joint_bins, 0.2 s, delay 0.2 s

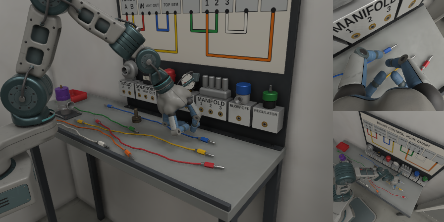R joints -16 44 17 120 3 15 127, 617 -182 52, 40 -27 -88, -86 -44 -26, 34, tips 0 -32 157, 1 0 152, 0 20 124, -21 0 124. Torso joints 561. Base. Camera 60 -771 431, 57 74 -36, 78 -63 -5

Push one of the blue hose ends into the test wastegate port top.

128 128 129 128 127 126 128 54 128 128 128 128 128 128 128 128 128 128 128 128 128 128 128 128
